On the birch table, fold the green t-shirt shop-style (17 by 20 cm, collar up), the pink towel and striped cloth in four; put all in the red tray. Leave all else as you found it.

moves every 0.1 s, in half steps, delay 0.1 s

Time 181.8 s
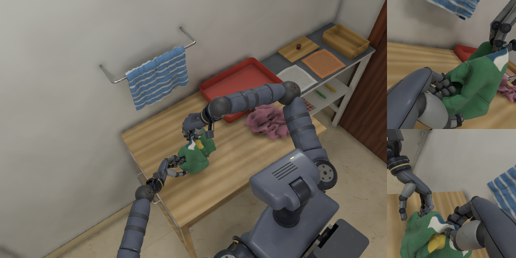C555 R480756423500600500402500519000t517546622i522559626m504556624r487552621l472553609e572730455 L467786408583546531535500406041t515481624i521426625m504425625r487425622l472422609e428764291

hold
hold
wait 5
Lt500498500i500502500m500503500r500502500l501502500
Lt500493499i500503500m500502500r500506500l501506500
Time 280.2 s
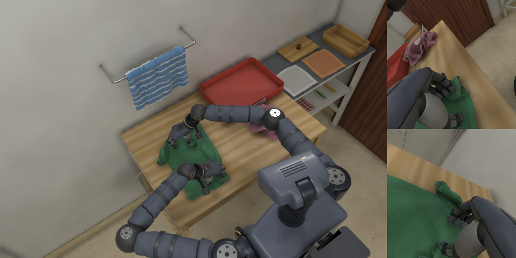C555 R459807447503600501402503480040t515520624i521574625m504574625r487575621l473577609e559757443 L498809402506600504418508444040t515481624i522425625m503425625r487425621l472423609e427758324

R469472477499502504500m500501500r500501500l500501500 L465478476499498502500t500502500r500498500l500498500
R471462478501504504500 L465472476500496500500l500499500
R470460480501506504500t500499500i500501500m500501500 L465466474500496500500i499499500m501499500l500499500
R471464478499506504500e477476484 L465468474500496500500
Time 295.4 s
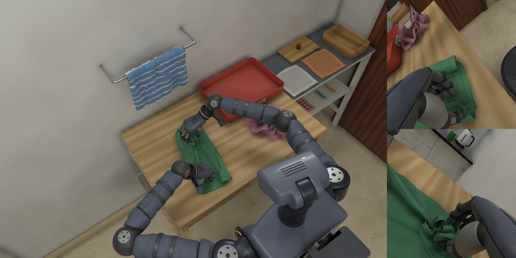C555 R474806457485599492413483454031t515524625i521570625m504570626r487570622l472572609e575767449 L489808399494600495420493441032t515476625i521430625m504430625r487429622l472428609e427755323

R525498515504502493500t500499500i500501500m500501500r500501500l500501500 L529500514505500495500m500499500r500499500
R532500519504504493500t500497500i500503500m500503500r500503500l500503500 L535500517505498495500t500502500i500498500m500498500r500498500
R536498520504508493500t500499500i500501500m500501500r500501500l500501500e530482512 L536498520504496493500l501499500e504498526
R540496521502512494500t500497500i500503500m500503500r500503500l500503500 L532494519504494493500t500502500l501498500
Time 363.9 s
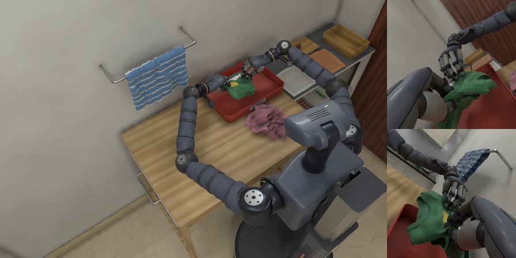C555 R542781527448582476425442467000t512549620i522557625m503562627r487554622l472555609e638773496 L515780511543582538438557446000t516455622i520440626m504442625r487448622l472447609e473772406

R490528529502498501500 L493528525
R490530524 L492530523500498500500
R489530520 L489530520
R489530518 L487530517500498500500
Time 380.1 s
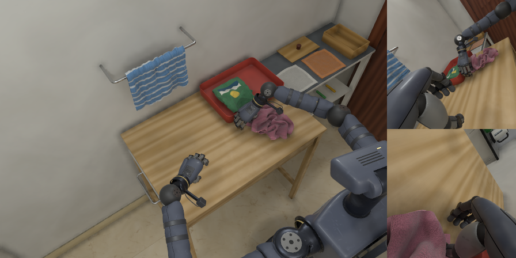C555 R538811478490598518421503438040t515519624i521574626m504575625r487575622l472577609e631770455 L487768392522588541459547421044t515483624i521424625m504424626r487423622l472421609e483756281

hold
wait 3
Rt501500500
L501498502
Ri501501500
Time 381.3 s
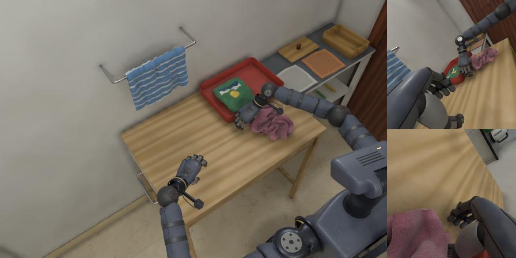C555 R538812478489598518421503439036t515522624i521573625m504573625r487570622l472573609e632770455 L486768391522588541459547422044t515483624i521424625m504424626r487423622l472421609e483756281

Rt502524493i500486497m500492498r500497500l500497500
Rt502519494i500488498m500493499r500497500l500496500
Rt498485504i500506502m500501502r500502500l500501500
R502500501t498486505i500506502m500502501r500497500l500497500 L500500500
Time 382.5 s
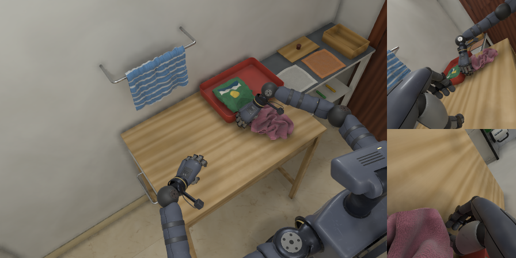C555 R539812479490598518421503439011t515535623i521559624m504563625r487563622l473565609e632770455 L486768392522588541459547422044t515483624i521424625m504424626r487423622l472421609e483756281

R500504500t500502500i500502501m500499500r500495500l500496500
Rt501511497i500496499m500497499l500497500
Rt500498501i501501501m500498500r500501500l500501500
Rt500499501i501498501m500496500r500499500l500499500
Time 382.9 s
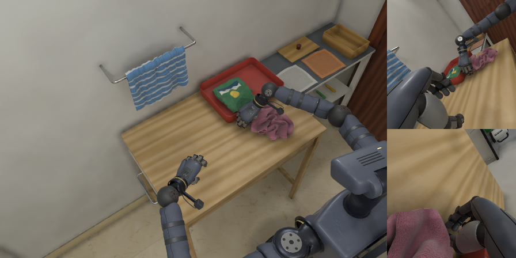C555 R539812479489598518421503439004t515539623i521557625m504560625r487559622l472561609e632770455 L486768392522588541459547422044t515483624i521424625m504424626r487423622l472421609e483756281

Rt500499500i500501500m500499500r500497500l500497500
Rt502515495i500494498m500496499r500495500l500495500
Rt503525489i499488495m500494497r500496500l500496500
Rt503522490
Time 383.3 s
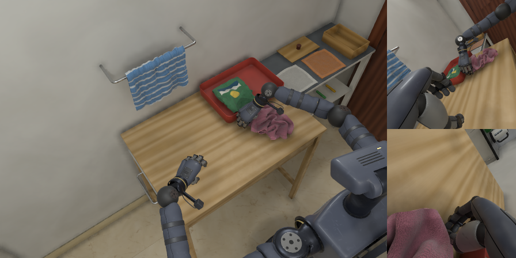C555 R539812479489598518421503439000t516547621i521555624m504556624r487555622l472557609e632770455 L486768392522588541459547422044t515483624i521424625m504424626r487423622l472421609e483756281

Rt502513494i499491497
Rm500499500r500499500l500499500
Rt505523487i499484493m501495498
Rt506529482i499480491m501493497r500499500l500499500
Rt506529481i499480490l500499500
Ri499479490m500493497r500499500l500499500
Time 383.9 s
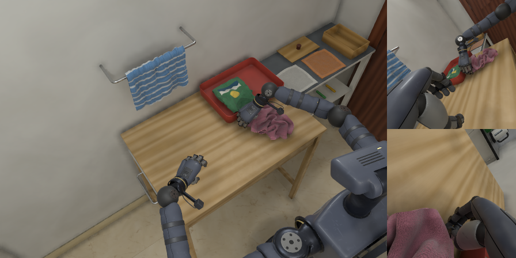C555 R539812479489598518421503439000t515551619i521556625m504554623r487553622l472555609e632770455 L486768392522588541459547422044t515483624i521424625m504424626r487423622l472421609e483756281

Rr500499500l500499500
Ri498479490m500492496r500499500l500499500
Rt501491505i499499501m500501502r500496500l500496500
Rt501492505i500498501m500499502r500495500l500495500
Ri500497501m501498502
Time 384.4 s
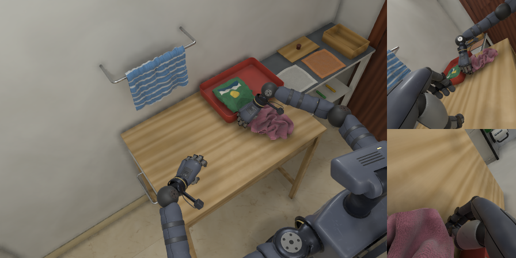C555 R539812479489598518421503439000t514548621i521555625m504553624r487550622l472552609e632770455 L486768391522588541459547422044t515483624i521424625m504424626r487423622l472421609e483756281

Rt501500502i500495500m500496501
Rt501502501i500494499m500495500
Rt501503500i500493498m500495499
Rt502517493i499488496m501494497
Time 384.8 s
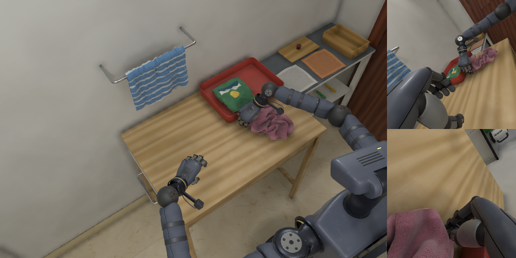C555 R539812479489598518421503439000t514544625i522553626m504550626r487547622l472549609e632770455 L486768391522588541459547422044t515483624i521424625m504424626r487423622l472421609e483756281

Rt505535483i497478490m501489494
R500500500500500500500t507545473i496472486m502486492
Rt507542474
Ri496473486m503487493
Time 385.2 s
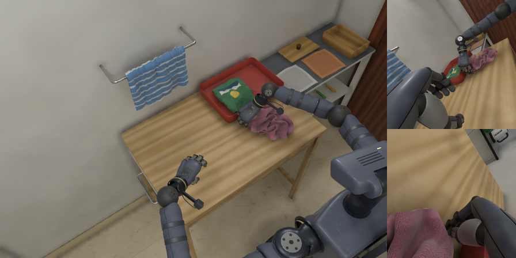C555 R539812479489598518421503439000t513552622i522550626m502548625r487547622l472549609e632770455 L486768392522588541459547422044t515483624i521424625m504424626r487423622l472421609e483756281

Rt508537476
Ri496474486
hold
R500494500500502500500m501486492
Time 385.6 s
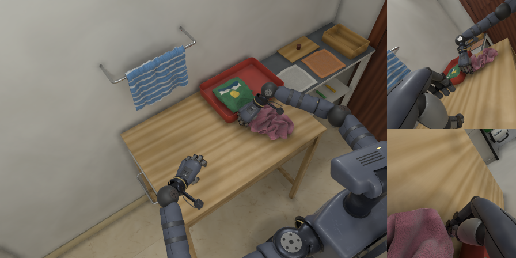C555 R539812479489598518421503439000t514552623i522550626m504548626r487547622l472549609e632770455 L486768392522588541459547422044t515483624i521424625m504424626r487423622l472421609e483756281

R501486496499504502500
R500478494499506502500
R500470492498506501500
R501462490498510501500
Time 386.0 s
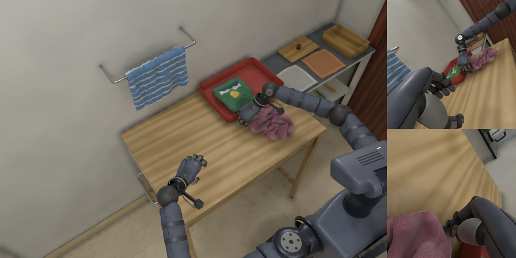C555 R539807478489598518419502442000t514553622i522550626m504548626r487547622l472549609e633769456 L486768392522588541459547422044t515483624i521424625m504424626r487423622l472421609e483756281

R502456486497512503500
R500452485499512504500
R500452485497512503500t500493502i499499500m500501500r500502500l500501500
R499456487498512501500t500490501i500501500m500503500r500504500l500504500
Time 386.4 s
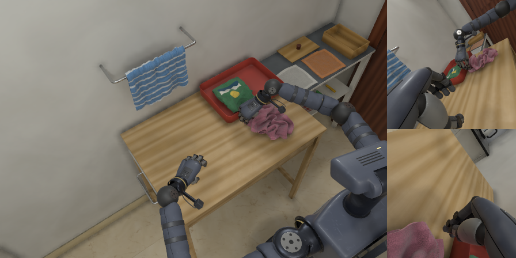C555 R539798475488598518414499449000t514552623i522551626m504548626r487547622l472549609e636765457 L486768392522588541459547422044t515483624i521424625m504424626r487423622l472421609e483756281

R499462487498510501500t499490501m499503500
R501470490499508502500t499492500i500499500e512482503
R500476492499506502500t500501498i500495499m499500500e510482503
R501484496499504502500t499497500i500498500m499501501
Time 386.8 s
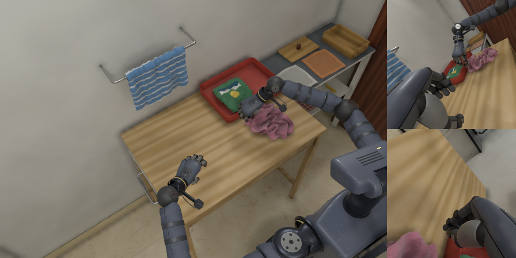C555 R539791473488598518411498454000t514548621i523552626m503549625r487551622l472553609e638761457 L486768392522588541459547422044t515483624i521424625m504424626r487423622l472421609e483755281

R501494498t499497500m500502501
Rt499496500
Rt499497500i500499500
Ri501500500m499503501
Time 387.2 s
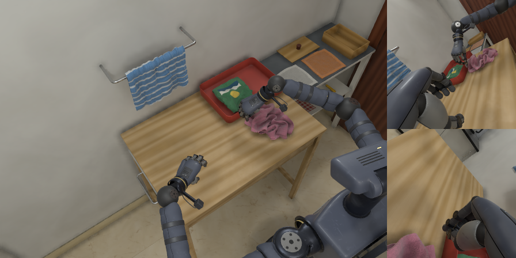C555 R539790472488598517411497455000t514547620i523551626m503548624r487551622l472553609e639761458 L486768392522588541459547422044t515483624i521424625m504424626r487423622l472421609e483755281

R499502502498498499500t498496501i501501501m499504502r500501500l500501500
R497504505498494499500t498494501i501504501m499506502l500502500
R496506509498490499500t498484502i501511502m498512502r500508500l500507500
R497508512498490499500i502511502m499509501r500506500
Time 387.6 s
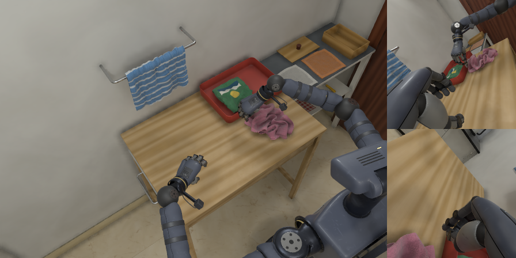C555 R538791473488598516412497452000t513541621i525555627m502554626r487553622l472556609e637762457 L486768392522588541459547422044t515483624i521424625m504424626r487423622l472421609e483755281

R497510510499490498500t500487501i500510501m500510500r500509500l500508500
R498510508501492498500t501494501i499505500
R498510508500492500500t501493501i498507499m501508499r500510500l500508500
R498512508498492499500t501498501i498503499m501503500r500505500l500505500
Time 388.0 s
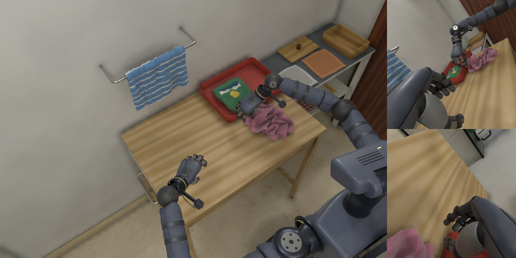C555 R538793475487598514416497446021t513528623i524565627m502564626r487563622l472564609e634762456 L486768392522588541459547422044t515483624i521424625m504424626r487423622l472421609e483755281

R498514508498492499500t501494501i498506499m501506500r500508500l500509500
R500514508500494500500t501499501i498501499m501502500r500502500l500502500
R500514508500496500500t501494500i499505499m501506499r500506500l500506500
R500514506500496500500t501500500i499501499m501501499r500501500l500500499
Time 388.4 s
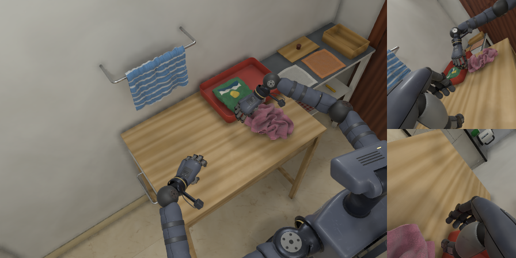C555 R537796477487598513418497442030t514524624i522569626m503569626r487570622l472571609e631764456 L486768392522588541459547422044t515483624i521424625m504424626r487423622l472421609e483755281

R501516504500496500500t501496500i499505499m501505499r500505500l500506500
R501516504t501499501i499501500m500501500r500501500l500502500
R503516505501498498500t501496500i500504500m500504500r500504500l500505500
R503518505t500499500i500501500m500501500r500501500l500501500
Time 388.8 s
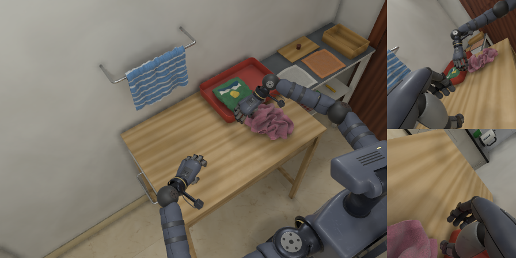C555 R537799478487598513420497441037t515521624i521573626m504573625r487573622l472575609e631765455 L486768392522588541459547422044t515483624i521424625m504424626r487423622l472421609e483755281

R503520505500500500500t500497500i500503500m500503500r500503500l500503500
R503520505t500499500i500501500m500501500r500501500l500501500
R505522505t500497500i500502500m500502500r500503500l500502500
R505524503t500499500i500501500r500501500l500501500
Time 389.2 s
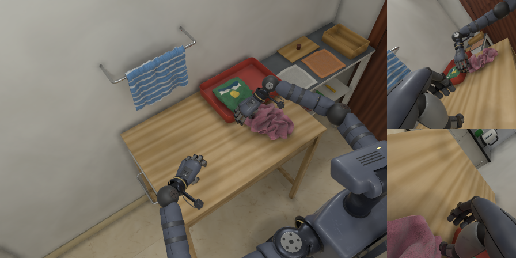C555 R538805479487598512420497441042t515518624i521576625m504576625r487576622l472578609e631768455 L486768392522588541459547422044t515483624i521424625m504424626r487423622l472421609e483755281

R506526502t500498500i500502500m500502500r500502500l500502500
R506526502
R505528503
R505530503
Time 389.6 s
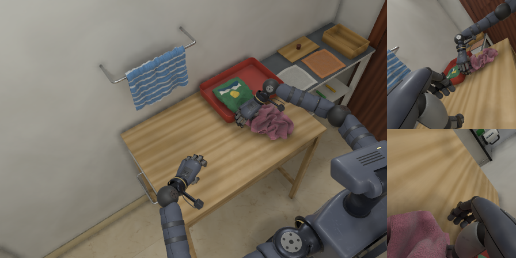C555 R539810479487598513420497441045t515517624i521577625m504577625r487578622l472579609e632771455 L486768392522588541459547422044t515483624i521424625m504424626r487423622l472421609e483755281

R504522501
hold
hold
R500506500t501499501
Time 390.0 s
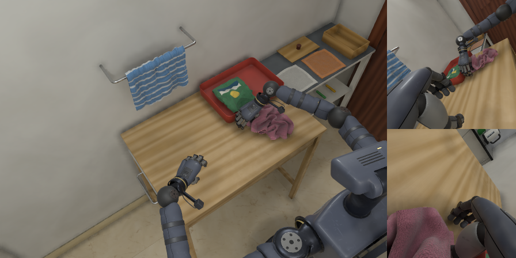C555 R540812479487598513420497441045t514517624i521577625m504577625r487577622l472579609e632772455 L486768391522588541459547422044t515483624i521424625m504424626r487423622l472421609e483755281

Rt502500501i500499500r500499500l500499500
Rt501503500i500498500r500494500l500494500
R501506502t502510499i500495500m500498500
R501506502498500501500t501503500i500498500m500499500
Rt502517497i500492498m500495499r500498500l500498500
R500506500498498501500t501502500i500497500m500496500
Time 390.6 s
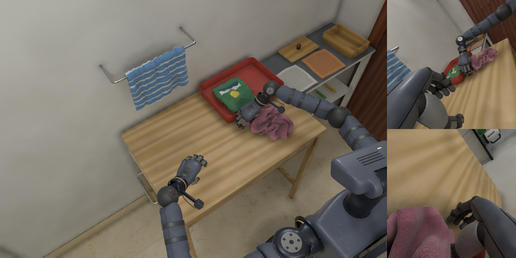C555 R540812480487598513420497441038t514521624i521573625m504576625r487572622l472574609e633772455 L486768392522588541459547422044t515483624i521424625m504424626r487423622l472421609e483755281

R500508500498498501500t501501500i500497500m500496500r500498500l500499500
Rt500498501i500498501m500496501r500497500l500497500
R499506502498500501500m500496500r500497500
Rt501501501i500496500m500495500r500496500l500496500
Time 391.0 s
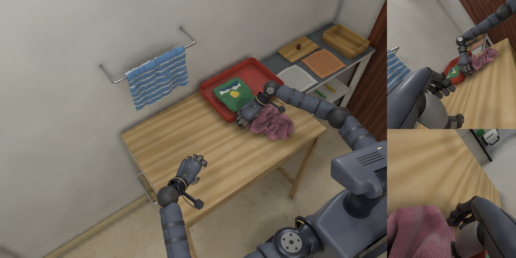C555 R540812480486598512420495440027t515527623i521568625m504570625r487569622l472571609e633772455 L486768391522588541459547422044t515483624i521424625m504424626r487423622l472421609e483755281

R499508502498500501500i500498500m500499500r500495500l500495500
R499508502t502518495i500489497m500495498r500495500l500495500
Rt504534486i499481493m500491496r500496500l500495500
R499508502498498501500t505538481i499479492m500488496r500497500
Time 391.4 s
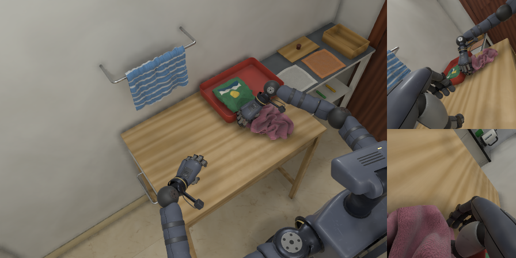C555 R540812480485598511420495440004t516542620i521558623m504564623r487563622l472565609e633773455 L486768392522588541459547422044t515483624i521424625m504424626r487423622l472421609e483755281

R499504502t504527485i499484493m500491497r500497500l500497500
R501502502499500502500i499483493m500493498r500497500l500497500
R500504500499500502500t505527485i499481493m501493498r500496500l500496500
R499504502m501492498
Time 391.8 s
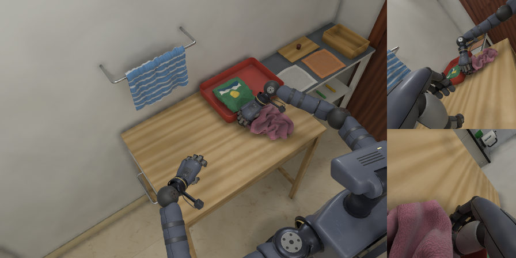C555 R540812480484598510420493440000t515544620i519559623m504559623r487560622l472562609e633773455 L486768391522588541459547422044t515483624i521424625m504424626r487423622l472421609e483755281

R499504502498500501500t506527484i501479492r500497500l500497500
Rt506529484i502478492m500491497r500497500l500497500
Rt506529483i501478491m500490496r500497500
Rt506530482i502477490l500498500
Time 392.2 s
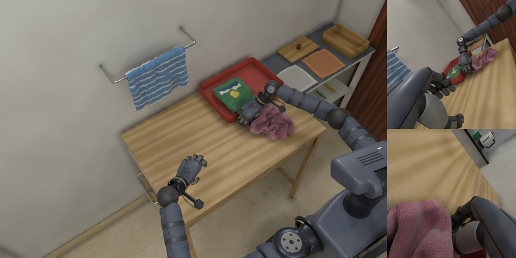C555 R540812481483598509420492440000t513543621i517558624m504558624r487556622l472558609e633774455 L486768391522588541459547422044t515483624i521424625m504424626r487423622l472421609e483755281

Rt506531482i501476490m501489496r500497500l500497500
R502508501t506524486
Rt505517491i499483493m501493498r500498500
Rt506519489i498482492m501492497r500498500l500498500
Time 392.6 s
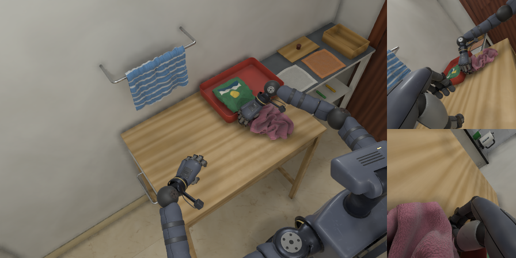C555 R540812481483598509420491440000t514554617i521552624m504554623r487553622l472555609e633774455 L486768391522588541459547422044t515483624i521424625m504424626r487423622l472421609e483755281

Rt506521486i498481490m501491496r500498500l500498500
Rt501489507i499499502m500498502r500495500l500495500
R502506501t501489507
R500500500t502491506i500498501m501497501
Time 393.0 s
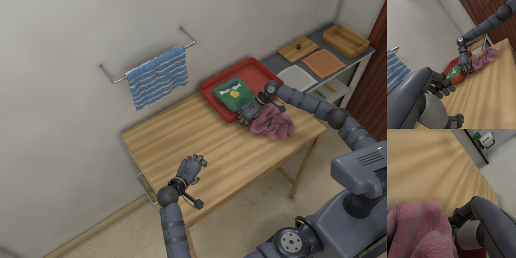C555 R540812481483598509420491440000t513550621i522552626m503553626r487548622l472550609e633773455 L486768391522588541459547422044t515483624i521424625m504424626r487423622l472421609e483755281

R499502498501500498500t502497504i499495499m501494500
Rm500494499
Rt502500500i499493498m500496498
R500500500t504518492i498483493m501490495
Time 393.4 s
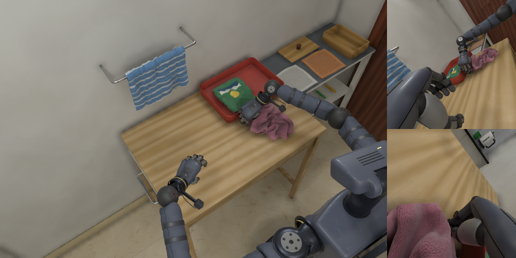C555 R540812480483598510420492440000t513550623i522552626m503552627r487547622l472549609e633773455 L486768391522588541459547422044t515483624i521424625m504424626r487423622l472421609e483755281

Rt507532481i496475488m502486492
Rt509538476i497472485m502483491
hold
hold
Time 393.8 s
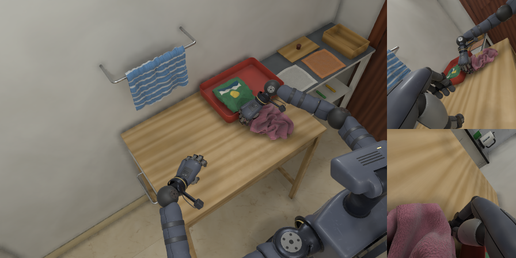C555 R540812480483598509420492440000t512552622i521547625m504553627r487547622l472549609e633773455 L486768392522588541459547422044t515483624i521424625m504424626r487423622l472421609e483755281

Rt508537476i496477487
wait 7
R499478498501504498500t508534479i496479489m501484491
R499454496501508496500t505519490i498488494m501489494r500501500l500501500
R500442494501510496500t503494500i499504500m500502499r500508500l500507500
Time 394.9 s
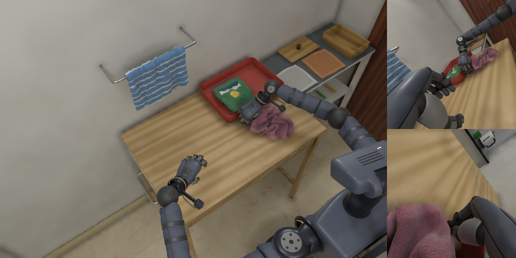C555 R540809480485598510419493442000t513552623i522548625m504553627r487547622l472549609e633771455 L486768392522588541459547422044t515483624i521424625m504424626r487423622l472421609e483755281

R500446492501512496500t503491502i500503501m500498498r500504500l500504500
R502450492501512496500t503484502i502511501m500508500r500510500l500510500
R504458493499514496500t503488502i501507501m500501498r500503500l500504500
R506466493499514498500t502483502i501511501m500508500r500508500l500506500
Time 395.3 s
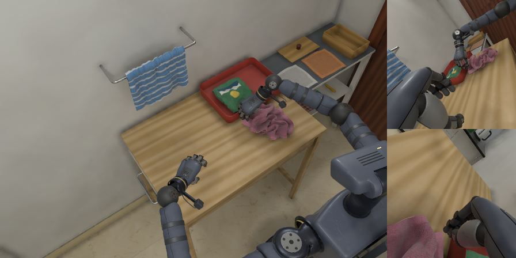C555 R540796479489599512413496450000t512541623i521554625m504558627r487556622l472558609e635766456 L486768392522588541459547422044t515483624i521424625m504424626r487423622l472421609e483755281

R506474491499516498500t502493501i501505501m500501499r500502500l500502500
R508482494499518498500t501492500i500507500m500505499r500506500l500507500
R510492494497520497500t501496500l500505500e521488506
R515498491495522497500t501495500i499506499m500505499r500506500l500506500
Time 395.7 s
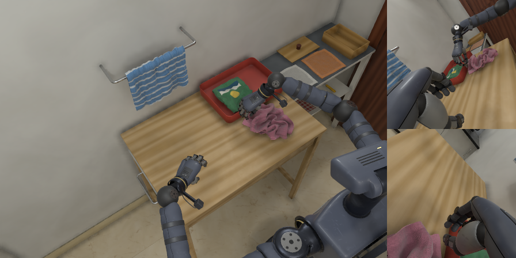C555 R541793477492599512408497460013t514532624i522561626m504561625r487561622l472563609e638763457 L486768392522588541459547422044t515483624i521424625m504424626r487423622l472421609e483755281

R521500489495526497500
R528500487494532498500t500495501i500505500m500505500r500505500l500505500
R533500486494536498500t500495500i500504500m500504500r500504500l500505500
R537500487494536498500t500494500i500505500m500505500r500505500l500506500
